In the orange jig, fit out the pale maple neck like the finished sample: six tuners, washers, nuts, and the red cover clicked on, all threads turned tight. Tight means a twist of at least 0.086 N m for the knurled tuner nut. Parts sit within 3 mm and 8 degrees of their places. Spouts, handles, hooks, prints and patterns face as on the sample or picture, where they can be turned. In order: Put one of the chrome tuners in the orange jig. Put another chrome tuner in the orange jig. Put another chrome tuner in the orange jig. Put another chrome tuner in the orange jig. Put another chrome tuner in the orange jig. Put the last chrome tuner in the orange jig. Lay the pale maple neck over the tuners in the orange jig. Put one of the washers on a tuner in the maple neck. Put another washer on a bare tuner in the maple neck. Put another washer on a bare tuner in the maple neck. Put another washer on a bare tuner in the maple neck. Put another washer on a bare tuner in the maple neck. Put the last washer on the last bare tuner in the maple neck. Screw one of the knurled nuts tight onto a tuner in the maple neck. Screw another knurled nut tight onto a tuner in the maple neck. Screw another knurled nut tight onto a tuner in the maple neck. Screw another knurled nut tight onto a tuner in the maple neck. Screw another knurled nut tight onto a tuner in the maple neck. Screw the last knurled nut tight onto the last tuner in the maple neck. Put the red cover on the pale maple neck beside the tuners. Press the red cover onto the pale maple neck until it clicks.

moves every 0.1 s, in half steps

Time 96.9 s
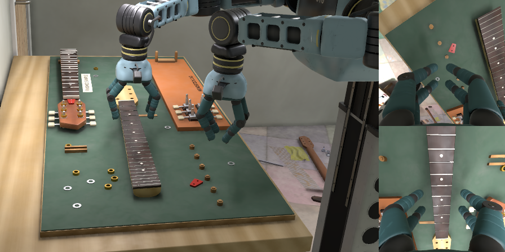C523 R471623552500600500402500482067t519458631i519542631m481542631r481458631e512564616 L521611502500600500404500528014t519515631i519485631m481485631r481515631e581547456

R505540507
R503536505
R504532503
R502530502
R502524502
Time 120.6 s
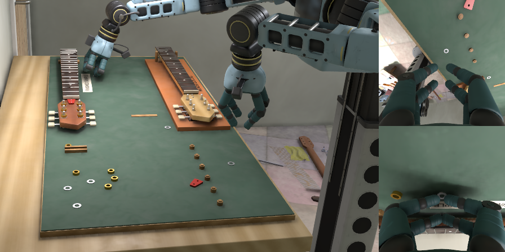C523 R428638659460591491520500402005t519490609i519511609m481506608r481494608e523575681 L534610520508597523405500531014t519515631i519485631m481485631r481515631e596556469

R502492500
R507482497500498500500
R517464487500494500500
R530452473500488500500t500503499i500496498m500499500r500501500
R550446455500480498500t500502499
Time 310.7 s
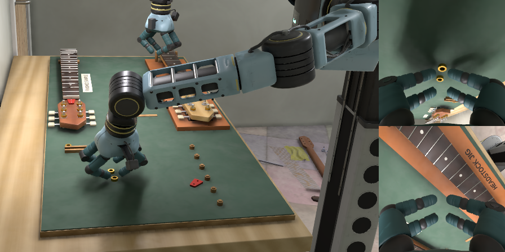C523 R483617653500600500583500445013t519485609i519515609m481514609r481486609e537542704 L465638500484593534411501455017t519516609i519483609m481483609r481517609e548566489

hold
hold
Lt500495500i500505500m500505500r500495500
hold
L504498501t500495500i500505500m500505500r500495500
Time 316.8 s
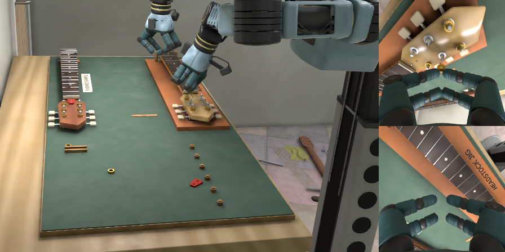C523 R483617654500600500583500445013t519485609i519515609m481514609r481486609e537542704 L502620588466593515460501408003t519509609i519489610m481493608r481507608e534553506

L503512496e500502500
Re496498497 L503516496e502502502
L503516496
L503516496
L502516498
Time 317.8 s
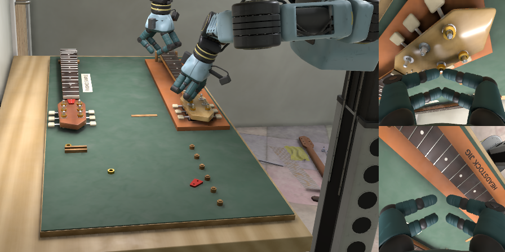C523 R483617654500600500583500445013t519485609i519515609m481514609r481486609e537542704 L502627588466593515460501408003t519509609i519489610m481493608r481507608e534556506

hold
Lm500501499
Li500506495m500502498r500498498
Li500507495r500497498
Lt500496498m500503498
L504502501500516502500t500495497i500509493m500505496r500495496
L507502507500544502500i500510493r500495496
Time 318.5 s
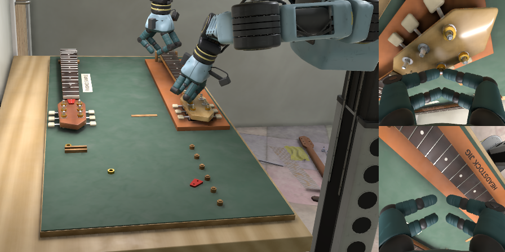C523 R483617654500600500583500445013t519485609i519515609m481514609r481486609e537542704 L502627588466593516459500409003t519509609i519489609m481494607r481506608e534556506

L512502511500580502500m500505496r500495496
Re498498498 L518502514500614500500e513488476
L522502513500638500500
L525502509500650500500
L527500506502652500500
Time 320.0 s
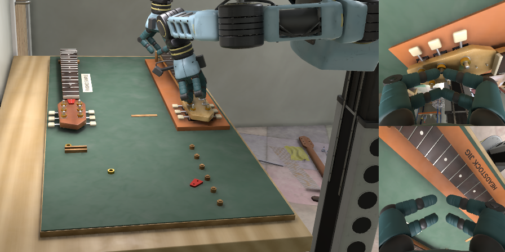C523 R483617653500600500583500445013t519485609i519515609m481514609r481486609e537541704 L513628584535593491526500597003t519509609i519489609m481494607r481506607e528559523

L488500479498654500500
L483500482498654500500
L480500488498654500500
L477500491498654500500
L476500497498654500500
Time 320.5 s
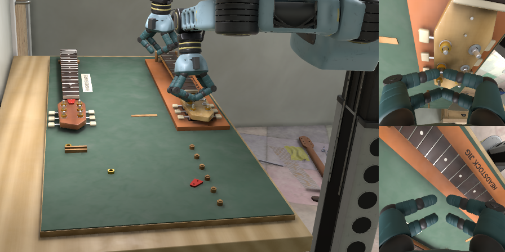C523 R483617653500600500583500445013t519485609i519515609m481514609r481486609e537541704 L508628580507593464598500521003t519509609i519489609m481494607r481506607e527555530

L477500503498654500500
L480500510498654502500
L483500513500644502500
L487500514500624502500
L493500513500592500500t500497498i500505496m500502498r500497498
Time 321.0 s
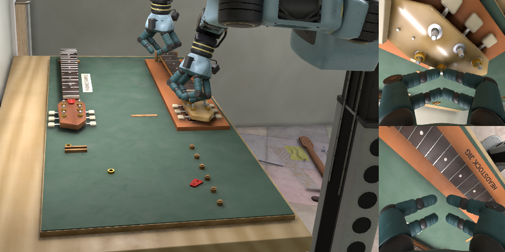C523 R483617653500600500583500445013t519485609i519515609m481514609r481486609e537541704 L503628582472593476567501425003t519509609i519490609m481494607r481506607e528549524

L498500508498552500500t500500499i500500499m500499500r500499500
Lt500502500i500498500m500498500r500502500
L502500500500506500500t500505500i500495500m500496500r500505500
Lt500505500i500495500m500496499
L502498498i500498500m500496500r500505500
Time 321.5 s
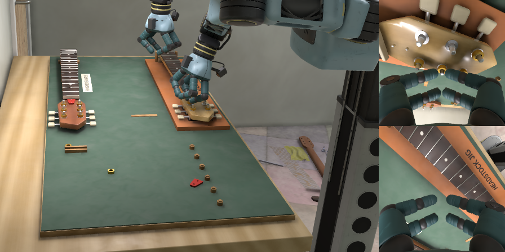C523 R483617654500600500583500445013t519485609i519515609m481514609r481486609e537541704 L502628583467593482547500412011t519513609i519486609m481490607r481509608e528548522

Lm500496501r500504501
Lr500503501
Lm500498502r500502501
Lr500502501
Lm500499501
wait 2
L505498495500470500500
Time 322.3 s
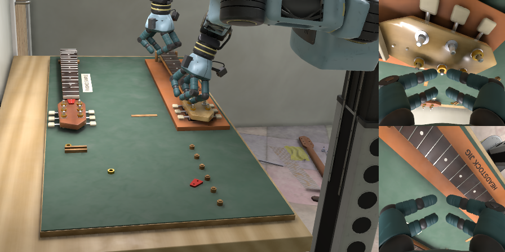C523 R483617654500600500583500445013t519485609i519515609m481514609r481486609e537541704 L502628583467593482548500412013t519515609i519486609m481486609r481514609e528548522

L508498491500438500500
L513496488500398500500
L517496487500374500500
L523496488500358500500
L526498491500350500500
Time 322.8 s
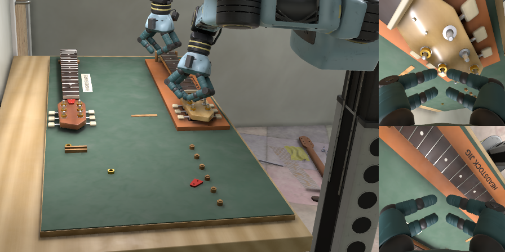C523 R483617654500600500583500445013t519485609i519515609m481514609r481486609e537541704 L505627581486593466593500462013t519515609i519486609m481486609r481515609e527552528

L527498497500348500500
L526498501500348500500e499526504
L523498507500350500500e502520492
L520498510500350500500
L517500516500348500500
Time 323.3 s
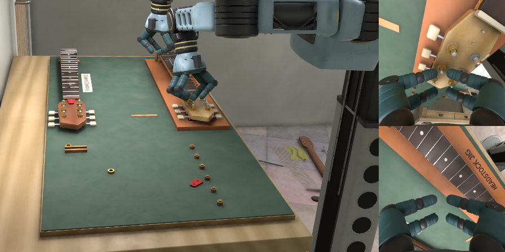C523 R483617654500600500583500445013t519485609i519515609m481514609r481486609e537541704 L510627582524593472576500566013t519515609i519486609m481486609r481515609e527557528

L515500517500348500500
L510500520500348500500
L504498521500348500500
L498500520500348500500
L494498519502348498500e525498428
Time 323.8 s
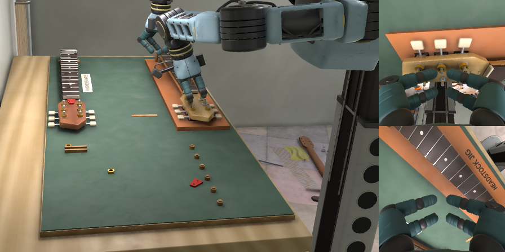C523 R483617654500600500583500445013t519485609i519515609m481514609r481486609e537541704 L512627587535593509476500597013t519515609i519486609m481486609r481515609e530560517

L491498516502348500500
L485498513502348500500
L483498511502348498500
L480498506502348498500
L481500502502348498500
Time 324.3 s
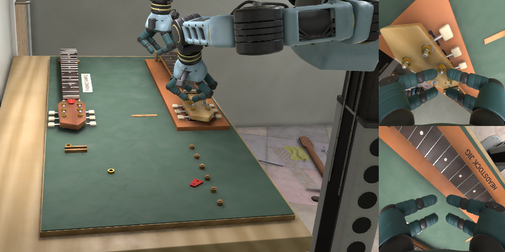C523 R483617653500600500583500445013t519485609i519515609m481514609r481486609e537541704 L508627591507593536402499522013t519515609i519486609m481486609r481515609e535557504

L480500498502348500500
L481500492502348500500
L482500488502350500500
L486502487504366501500e484502527
L490502488504390503500t500495500i500505500m500505500r500495500e481506531
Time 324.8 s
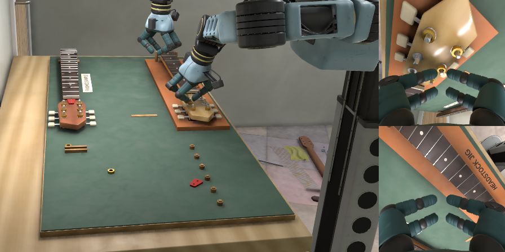C523 R483617653500600500583500445013t519485609i519515609m481514609r481486609e537541704 L503627589472593524434500425013t519515609i519486609m481486609r481515609e535554504

L496500491502430502500
L499500496500464500500t500495500i500505500m500505500r500495500
Lt500495500i500505500m500505500r500495500
L502500498500496500500t500499500i500501500m500505500r500495500
Lt500500499i500500499m500505500r500495500
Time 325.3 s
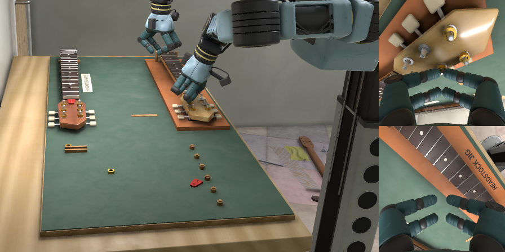C523 R483617653500600500583500445013t519485609i519515609m481514609r481486609e537541704 L502627588465593515460500408004t519510610i519490610m481493609r481508609e533555507

Lt500497498i500504497m500502498r500498498
Lt500495496i500507495m500504495r500496495
Lt500494496i500509494m500506494r500494494
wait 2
L504500503500530500500
L507500507500562500500
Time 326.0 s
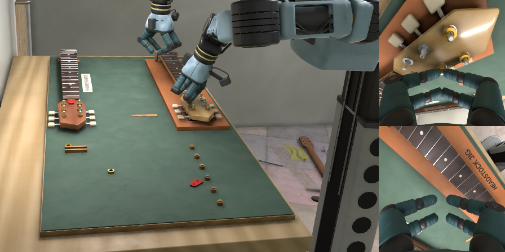C523 R483617654500600500583500445013t519485609i519515609m481514609r481486609e537541704 L502628588466593516457500410004t519510609i519490609m481494608r481506608e533555507

L512500511500602500500
Re498498498 L518500512500628500500e515490475
L520500510500644500500
L523500507500650500500
L524500501502652500500
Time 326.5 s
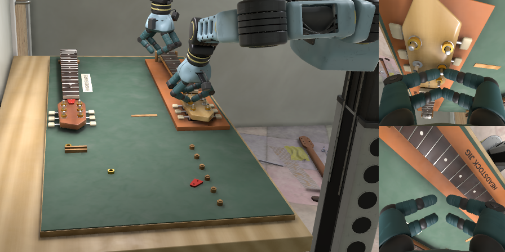C523 R483617654500600500583500445013t519485609i519515609m481514609r481486609e537541704 L506628591491593535403500475004t519510609i519490609m481494608r481506608e536554503

L523500497502652500500
L524500493502654500500
L523500488502654500500
L520500484502654498500
L514500480500654498500
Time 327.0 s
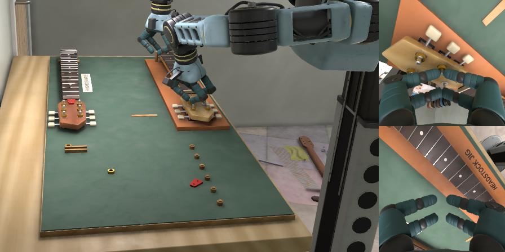C523 R483617653500600500583500445013t519485609i519515609m481514609r481486609e537541704 L511628589527593525434499575004t519510609i519490609m481494608r481506608e532559510

L511500478500652500500
L505500476500652500500e476494577
L501500476498654500500
L495500476498654500500
L490500480498654502500
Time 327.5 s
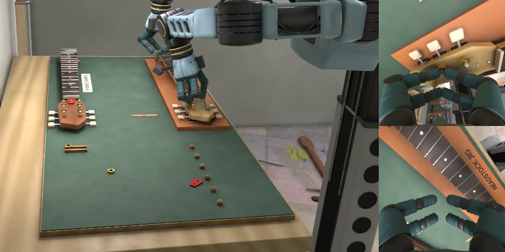C523 R483617653500600500583500445013t519485609i519515609m481514609r481486609e537541704 L512628584534593487537499593004t519510609i519490609m481494608r481506608e527558524

L486500481498654502500
L483500484498654502500
L480500490498654502500
L478500496498652502500
L478500500498652502500
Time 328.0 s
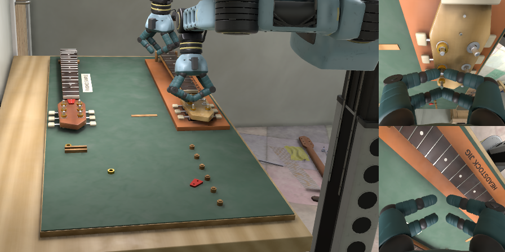C523 R483617654500600500583500445013t519485609i519515609m481514609r481486609e537541704 L507628580503593464600500509004t519510609i519490609m481494608r481506608e527554530

L478500506498652502500
L480500510498650502500
L485500511498634502500
L489500512498610502500t500495497i500507496m500504497r500496497
L494500509500572502500t500498499i500502499m500501499r500499499
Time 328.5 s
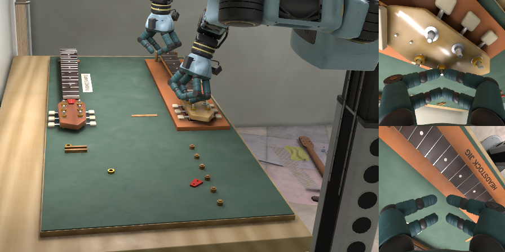C523 R483617654500600500583500445013t519485609i519515609m481514609r481486609e537541704 L503628582470593477561500421004t519510609i519490609m481494608r481506608e528548524

L499500504t500501500i500499500m500499500r500501500
Lt500504500i500496500m500497500r500503500
Lt500505500i500494500m500495500r500505500
Li500495500
Li500498500m500495501r500505501
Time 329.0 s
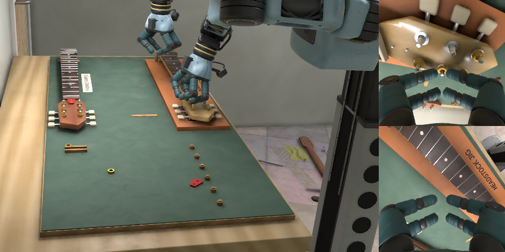C523 R483617654500600500583500445013t519485609i519515609m481514609r481486609e537541704 L502628583467593483547500412013t519514609i519485609m481490608r481511608e528548522

Lm500496501
Li500501500
hold
hold
L503498495500470500500
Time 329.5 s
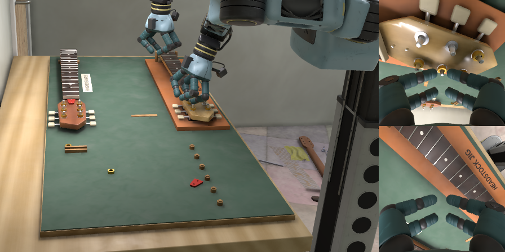C523 R483617654500600500583500445013t519485609i519515609m481514609r481486609e537541704 L502628583467593482548500412014t519515609i519485609m481486609r481514609e528547522

L508498489500438500500
L513496486500398500500r500501500
L517496487500372500500e492520539
L522496490500356500500
L524496493500352500500
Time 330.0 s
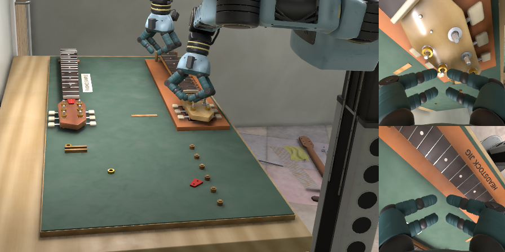C523 R483617654500600500583500445013t519485609i519515609m481514609r481486609e537541704 L505627580490593464596500473013t519515609i519486609m481486609r481515609e527551529

L527498497500350500500
L526498501500350500500
L524498505500348500500
L521498508500348500500
L517500516500348500500
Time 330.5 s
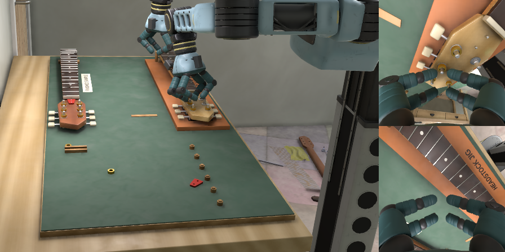C523 R483617654500600500583500445013t519485609i519515609m481514609r481486609e537541704 L511627582527593475568500574013t519515609i519486609m481486609r481515609e527557528

L515500517500348500500e510516453
L510500520500348500500e514510442
L504498521502348500500e518506432
L498498520502348500500e520502431
L494498519502348500500
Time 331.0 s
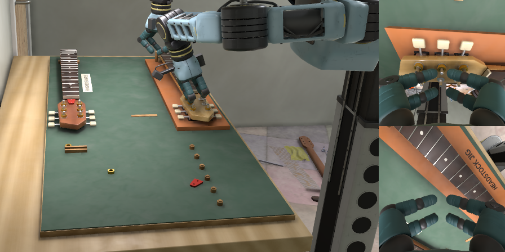C523 R483617654500600500583500445013t519485609i519515609m481514609r481486609e537541704 L512627587534593513465500594013t519515609i519486609m481486609r481515609e530559517

L491498516500348498500
L487498516502348498500
L482498511502348498500
L480500506502348500500
L479500502502348500500
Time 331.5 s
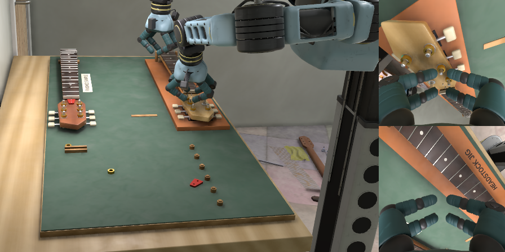C523 R483617653500600500583500445013t519485609i519515609m481514609r481486609e537541704 L507627591503593536401499511013t519515609i519486609m481486609r481515609e535556504

L480500498502348500500
L483500493502348498500
L484500489502352498500
L486500487504366501500e484500529
Re498504500 L490502488502390502500t500495500i500505500m500505500r500495500
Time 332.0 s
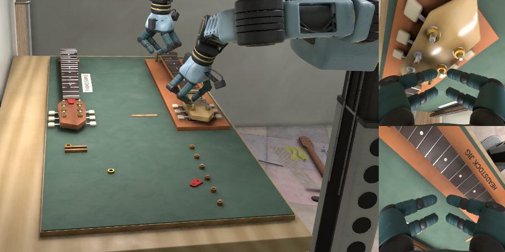C523 R483617654500600500583500445013t519485609i519515609m481514609r481486609e537541704 L503628589470593522440500420013t519515609i519486609m481486609r481515609e535553504

L494500491502428502500
Lt500495500i500505500m500505500r500495500
Lt500495500i500501500m500505500r500495500
Lt500500499i500499500m500505501r500495501
Lt500501499m500504500r500495500
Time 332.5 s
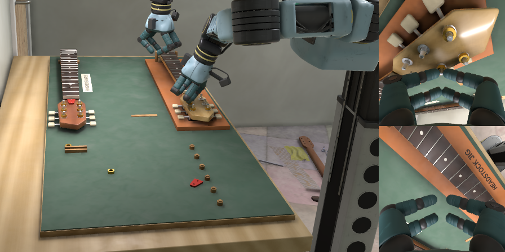C523 R483617653500600500583500445013t519485609i519515609m481514609r481486609e537541704 L502628588465593515460500408005t519510609i519489609m481493610r481507610e533554507

Lt500498499i500504498m500501499r500499499
Lt500495498i500506496m500503496r500497496
Lt500494496i500509494m500506493r500494493
Lt500494496
Lm500505496r500495496
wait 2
L505500503500528500500
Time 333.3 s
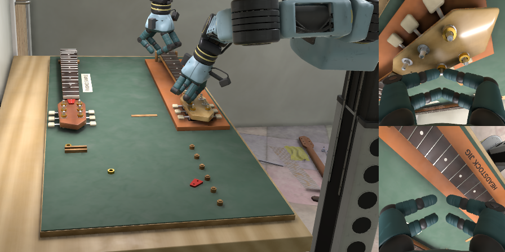C523 R483617654500600500583500445013t519485609i519515609m481514609r481486609e537541704 L502628588466593515460500408004t519509609i519489609m481495607r481506607e533554507

L509500508500562500500
L514500511500602500500
Re498498498 L518500512500628500500e513490474
L520500510500644500500
L523500507500650500500
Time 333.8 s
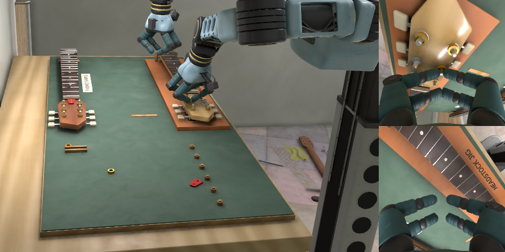C523 R483617654500600500583500445013t519485609i519515609m481514609r481486609e537541704 L504628590483593532411500455004t519509609i519489609m481495607r481506607e536553503

L524500501502652500500
L525500497502652500500
L524500491502652500500
L523500486502652500500
L520500484502654498500
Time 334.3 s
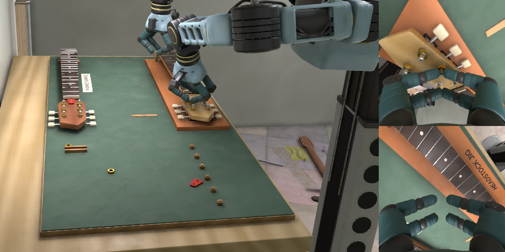C523 R483617654500600500583500445013t519485609i519515609m481514609r481486609e537541704 L510628590521593530419500558004t519509609i519489609m481495607r481506607e533558508

L517500479500654498500
L511500476500654500500
L505500475500654500500
L501500476500652500500e481492572
L495500476498652500500e484484568
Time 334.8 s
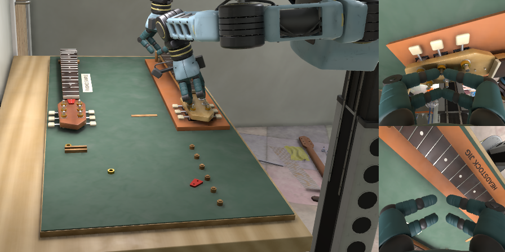C523 R483617654500600500583500445013t519485609i519515609m481514609r481486609e537541704 L512628585536593495516499599004t519509609i519489609m481495607r481506607e528559522

L490500478498652502500e488480559
L486500481500654502500e491476543
L483500484500654500500
L480500490498652500500
L476500495498652502500
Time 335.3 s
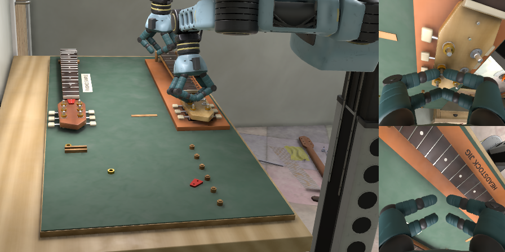C523 R483617654500600500583500445013t519485609i519515609m481514609r481486609e537541704 L509628580511593465595500530004t519509609i519489609m481495607r481506607e526554530

L478500500500652502500
L479500504500652502500
L480500508500650500500
L485500511498632500500
L489500512498610500500t500495497i500507496m500504498r500496498
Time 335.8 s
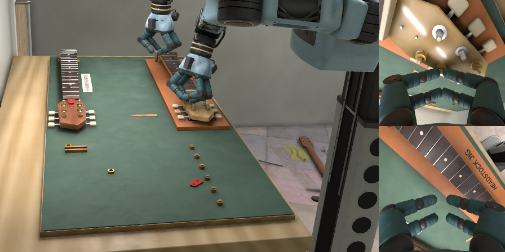C523 R483617654500600500583500445013t519485609i519515609m481514609r481486609e537541704 L503628581474593474572500431004t519509609i519489609m481495607r481506607e527548526

L494500509500570502500t500498499i500502499m500501499r500499499
Lt500501500i500499500m500499500r500501500
L502500500500510500500t500503500i500496500m500497500r500503500
Lt500505500i500494500m500495500r500505500
L502500498i500497500m500495500r500505500
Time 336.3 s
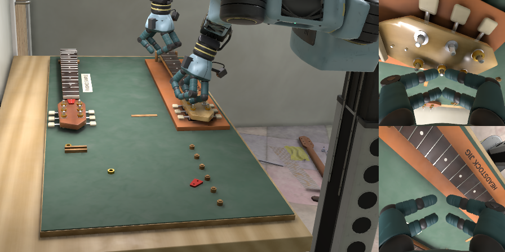C523 R483617654500600500583500445013t519485609i519515609m481514609r481486609e537541704 L502628583467593482547500412010t519512609i519486609m481491608r481509608e528547523

L502500498500500500500m500495501r500505501
Lm500496501
hold
hold
L505498495500470500500
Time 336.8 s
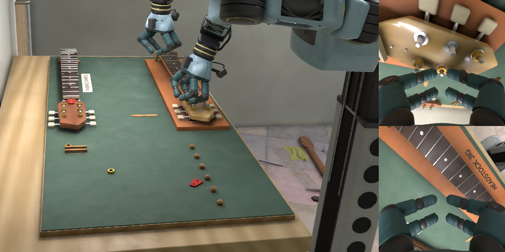C523 R483617654500600500583500445013t519485609i519515609m481514609r481486609e537541704 L502628583467593482548500412014t519515609i519485609m481486609r481514609e528547523

L508498491500438500500
L513496486500398500500
L517496485500372500500
L523494488500356500500
L524496493500350500500
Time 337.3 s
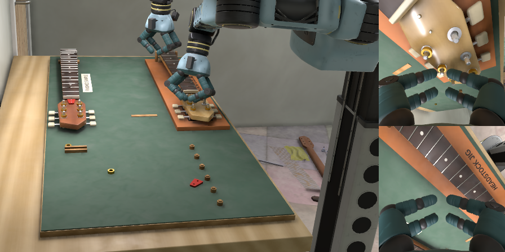C523 R483617654500600500583500445013t519485609i519515609m481514609r481486609e537541704 L505628580490593464596500473014t519515609i519485609m481486609r481514609e527551529

L525498497500350500500
L526498501500350500500
L525500507500350500500e502520490
Re496500497 L522500511500348500500e504520478
L517498516500348500500
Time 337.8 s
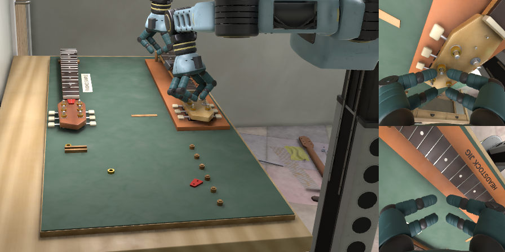C523 R483617654500600500583500445013t519485609i519515609m481514609r481486609e537541704 L511628582527593475568500573014t519515609i519485609m481486609r481514609e527556529

L513500517500348500500
L508498520500348500500
L504498519500348500500
L500498520500348500500
L494498519500348500500e525496429
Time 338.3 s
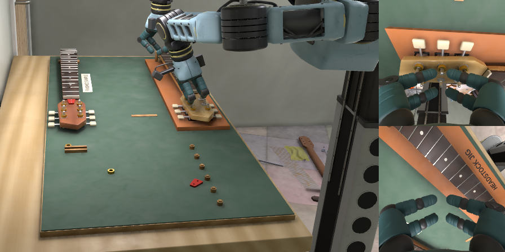C523 R483617654500600500583500445013t519485609i519515609m481514609r481486609e537541704 L512628587534593513465500594014t519515609i519485609m481486609r481514609e530559517

L490500518502348498500e526492434
L485500513502348498500e527484438
L482498511502348500500
L480498506502348500500
L481498502502348500500
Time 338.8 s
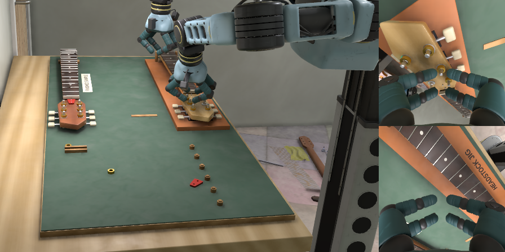C523 R483617653500600500583500445013t519485609i519515609m481514609r481486609e537541704 L507628591503593536401499511014t519515609i519485609m481486609r481514609e535556504

L482500498504348499500
L483500493504348499500
L482500488502350500500e487492522
Re498504498 L486502487502366500500e482500529
L490500488502390502500t500495500i500505500m500505501r500495501
